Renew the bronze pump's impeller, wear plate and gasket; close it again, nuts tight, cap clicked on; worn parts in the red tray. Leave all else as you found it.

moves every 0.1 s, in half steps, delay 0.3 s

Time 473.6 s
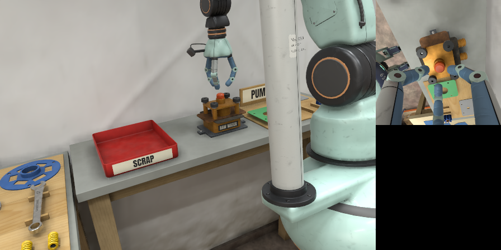C523 R522559490500600500537500593040t500472647i524514647m476514647e559450427

R502544500
R500538498
R500528500
R500514500
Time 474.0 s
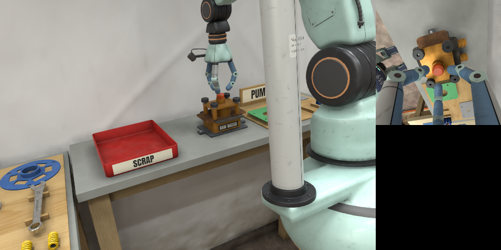C523 R522565491500600501536500593040t500472647i524514647m476514647e558451430

R500504500
hold
hold
hold
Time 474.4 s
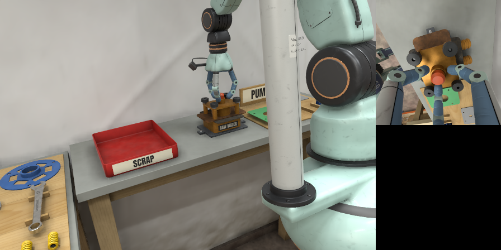C523 R523571491500600501536500593040t500472647i524514647m476514647e556453433

Rt500505500i495497500m505497500
hold
Rt500505500
Rt500505500i495497500m505497500
Rt500501500i495497500m505497500
Ri495497500m505497500
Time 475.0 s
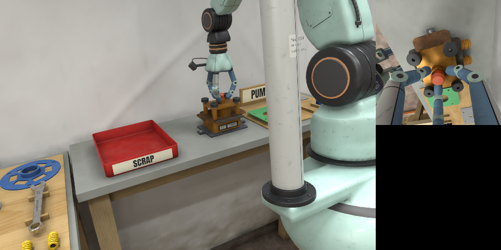C523 R522571491500600501536499593032t500476647i521512647m479512647e556453433

Rt500507497i493496496m507496496
Rt500520491i479488487m521488487
Rt500530483i467481474m533481474
Rt500530482i465480472m534481472
Rt500526485i469483476m531483476
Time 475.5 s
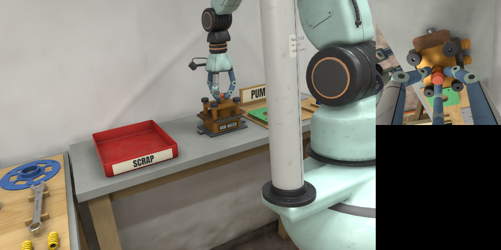C523 R522571491500600501536499593026t500478647i518510647m483510647e556453433

Ri468482475m532482475
Rt500526484i468482474m532482474
Rt500527484i467481473m533481473
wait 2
R502498500
R502492500
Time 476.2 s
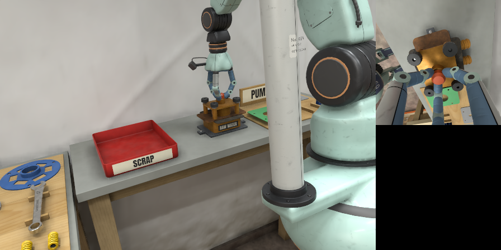C523 R522571491500600501536499593019t500482645i515508645m485508645e556453432

R502484502
R500476502498502500500
R500474500500516500500
R500480500500534500500i465484472m533480472
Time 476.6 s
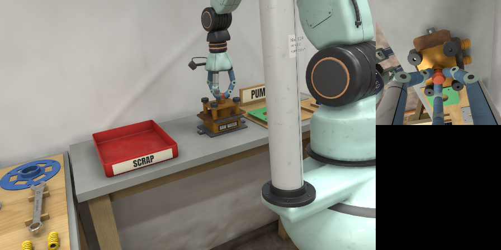C523 R522570491500600501536499593018t500483645i515508646m485508645e557453432

R500482500500562500500
R500482502500588500500t500524485i466486475m530481475
R500480500500602500500t500520489i471489481m525483481
R500480500500604498500t500522487i468488478m528481478
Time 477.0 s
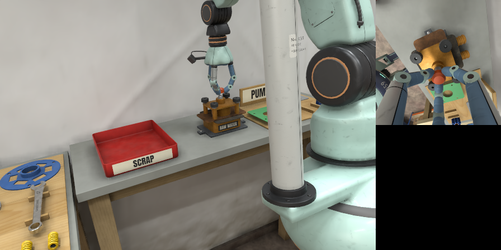C523 R522565491500600501553499585018t500483645i516506645m486509645e558451430

R500480500500598498500t500525485i466485474m532480474
R500482500500590500500t500526483i465484472m534480471
R500488500500568500500
R500492500500546500500t500526484
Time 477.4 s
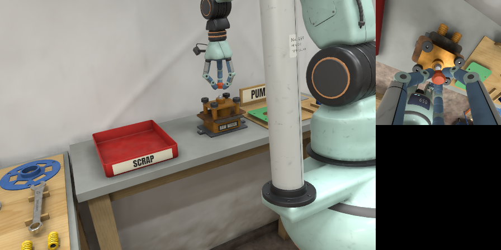C523 R523561491501600501597499526019t500483645i515507645m485509645e559450428

R500496500500522500500m533479471
hold
hold
R490500481t500524486i466486475m531480474
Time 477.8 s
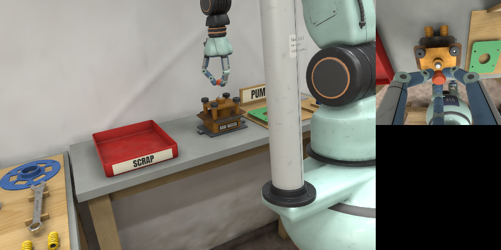C523 R522558491500600500598500481018t500483644i516507645m485509645e560450427

R478500459500498500500t500521488i469488478m529481478
R467500438500496500500t500519489i471489480m527483480
R457502421500494500500t500518491i473490483m526484482
R453506412500494500500t500517491i474490484m525485482
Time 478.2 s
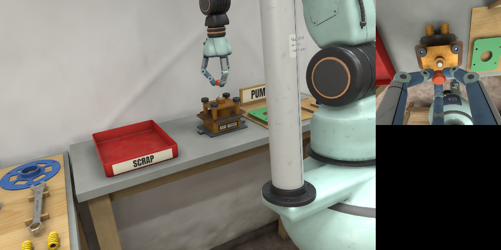C523 R521558488500600500598500481018t500483644i515508645m484509645e560449426

R454514410498496500500t500516492i476490485m525485483
R455528414498496500500i477490486m525487484
R459542421498494500500t500516492i479488486
R461560431i480487487m526490484
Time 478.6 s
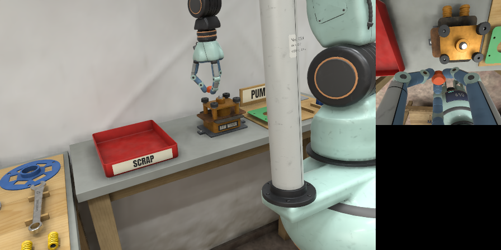C523 R512559471500600501599500484019t500483645i514510645m483508646e560447419

R468574444500498502500t500515492i481485487m527492484
R477586457500498502500i482485487
R487592472t500515493m527493485
R494592483i481485487
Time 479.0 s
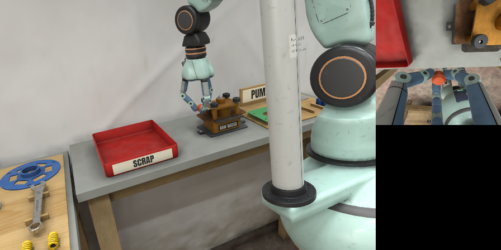C523 R503570455501600500599499488019t500483645i512512645m482506646e556448418

R497582492
R498560498500498500500
R500540500
R500520500
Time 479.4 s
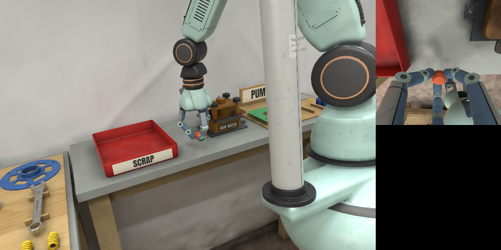C523 R500590449501600500599499488020t500483645i515510645m483508646e543454424

Rt499513494i480493489m520489488
Rt499509495i482496492m516491491
hold
Rm516491491
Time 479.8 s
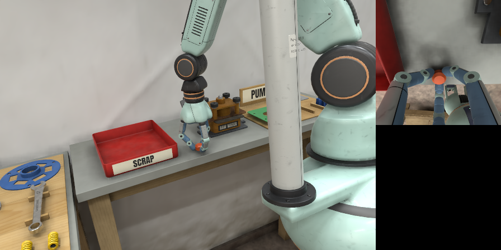C523 R500597449501600500599499489019t500483645i517507646m486511645e537459429

R500502500
R500504500
R500504500
R500504500
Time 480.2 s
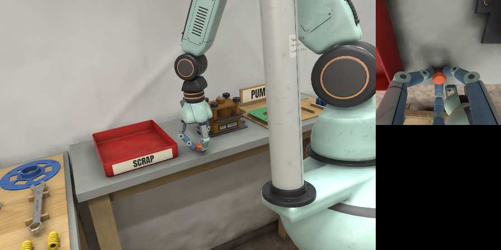C523 R500597449501600500599499489020t500483645i517508646m485510645e537459429

R500506500i482496491m516490491
R500500500
Rt500512494i480495490m518489489
hold
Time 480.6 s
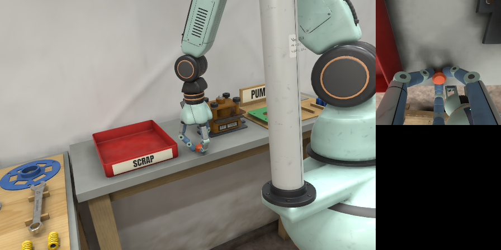C523 R500598449501600500599499489020t500483645i517508646m485510645e536459429

Rt500512495i481493490
Rm520491489
hold
Rt500511495i483492491
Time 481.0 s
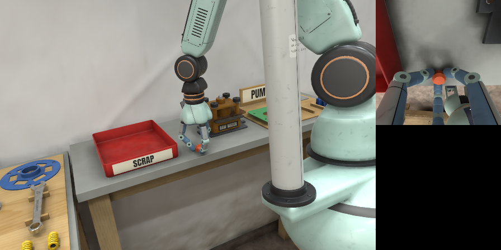C523 R500598449501600500599499489020t500483645i515510646m484508646e536459429

Rt500505497i491496496m510496495
Rt500499500i500501500m500499500
Rt500498500i502501500m498501500
Rt500496500i503502500m497502500
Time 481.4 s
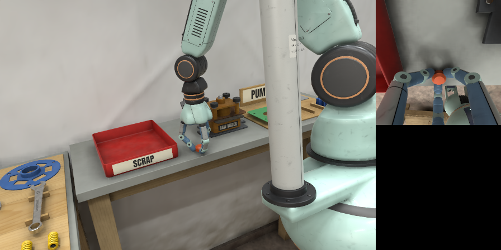C523 R500598449501600500599499489020t500483645i515510646m484509646e536459429

hold
Rt500498500
Rm499500500
hold
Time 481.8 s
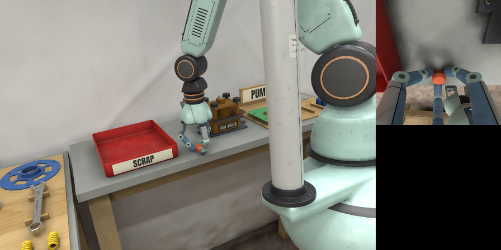C523 R500598449501600500599499489026t500479645i518511646m481510646e536459429

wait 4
R500486500
R500466500
R500440502t500499500i502501500m499501500
R500416504500502500500t500498501i502501501
R503404510500506500500i502501501m499502501
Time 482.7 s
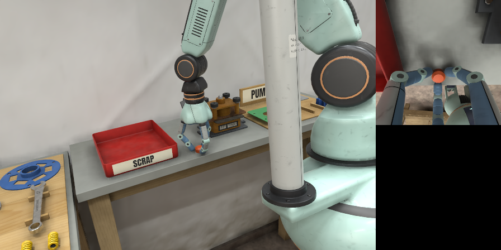C523 R500597449501600500599499489028t500478645i519512646m480510646e537459428

R506406523500510500500t500498501i502500501
R507416543500516500500
R511432564498524500500
R513452580498532498500
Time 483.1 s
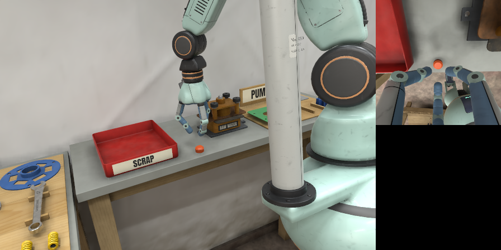C523 R500580450500600501599500487031t500477646i520513646m479511646e548451421

R516472588500536498500
R518486593502538500500
R518496595502538500500
R518500591500536498500
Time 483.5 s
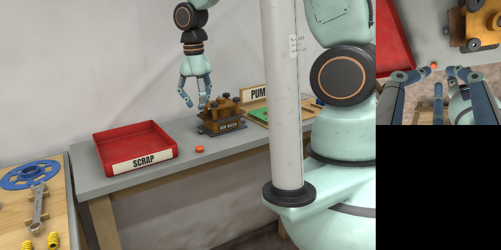C523 R503565462500600500595500470033t500476646i521512647m479512647e555448420

R517502584500534498500
R513508568502528500500
R509516549502520500500
R505526527502510500500
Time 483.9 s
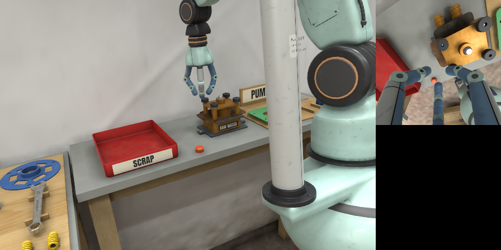C523 R507563483500600499583499445033t500476646i521512647m479512647e553452428

R503536510
R500536502
R500530500
R500520498
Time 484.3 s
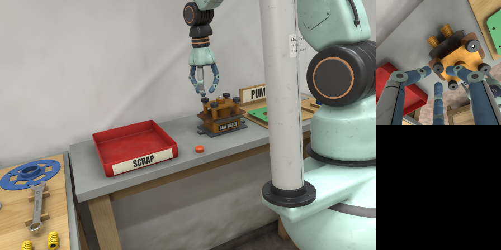C523 R509566494500600500574500432033t500476646i521512647m479512647e551456435

R500508498500502500500
hold
R500500500500500500500
Rt500501500i499499500m502499500
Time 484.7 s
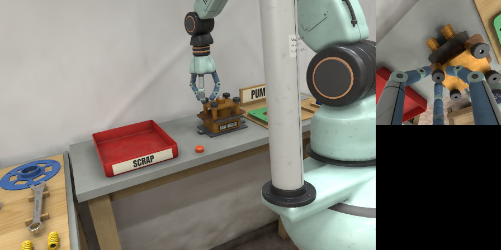C523 R509573494500600500574500432033t500476646i521512647m479512647e549458438

Rt500504500i495497500m505497500
hold
R500500500500498500500t500504501i495497500m505497500
R500500500500496500500t500504500i495497499m501499499
R500500500500484500500t500505500i495497500
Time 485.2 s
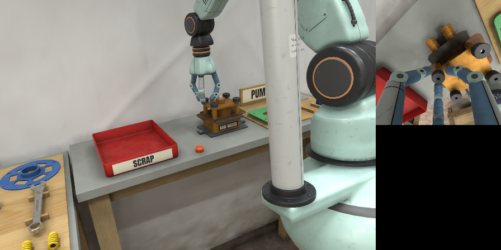C523 R509573494500600500573500432031t500477646i520512647m480512647e549458438

R500500500500466500500t500501499i498499499m503499499
R498500500500438500500t500508496i489494494m513493494
R498500500500406500500t500514493i483489489m521489490
R500500500500386502500i483489489m520490489
